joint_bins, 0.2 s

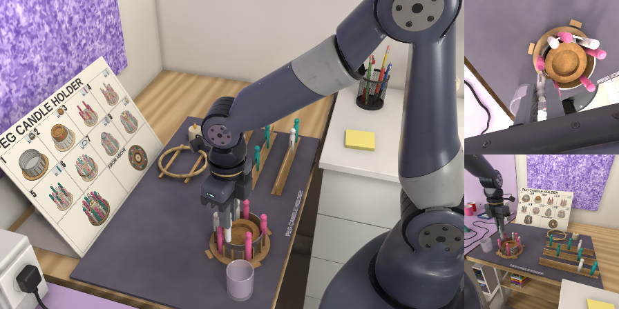R joints -29 23 105 0 52 14, 376 175 929, 0 -1 -100, 26 -97 1, 13. Torso joints 480. Base. Camera -78 623 1567, 56 -57 -60, -72 -70 -1

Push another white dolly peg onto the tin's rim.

129 130 130 128 123 123 23 128 128 128 128
